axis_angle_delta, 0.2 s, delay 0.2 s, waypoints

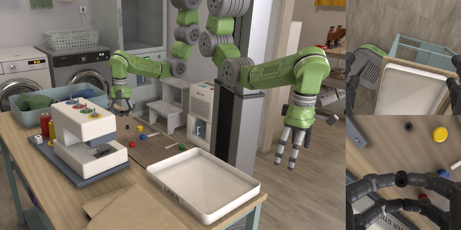R 423 -83 885, 1 0 -100, -96 30 -1, 10, tips 19 -15 131, 18 11 131, -18 5 128, -18 -7 128. L 46 587 998, 0 0 -100, 84 55 0, 126, tips 18 74 147, 18 -74 147, -18 -74 147, -18 74 147. Base. Camera 619 1169 1422, -31 -87 -39, -94 33 1

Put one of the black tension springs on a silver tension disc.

right position: 6.6 4.0 10.2; rotation: 0.00 0.02 1.00 22.1; gripper: 0.0; thumb: 0.0 0.3 -0.2; index: 0.0 -0.5 -0.3; middle: 0.0 0.1 0.0; ring: 0.0 -0.1 0.0
left position: 0.0 0.0 0.0; rotation: -0.13 -0.32 -0.94 0.6
base: 0.0 0.1 0.0
